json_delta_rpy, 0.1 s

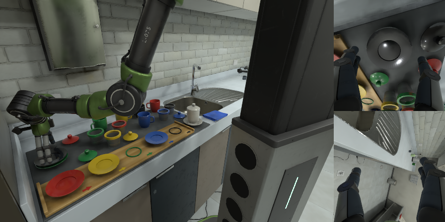R 425 -455 253, 70 -48 -52, 43 -30 85, 126, tips 0 -75 146, 12 74 147, -12 74 147. L 368 653 71, 0 0 -100, 100 4 0, 126, tips 0 75 146, 12 -74 147, -12 -74 147. Base. Camera -343 418 482, 85 -35 -39, -39 -92 -1

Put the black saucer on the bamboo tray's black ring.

{"left": {"position": {"x": 0.4, "y": -0.3, "z": -4.2}}}
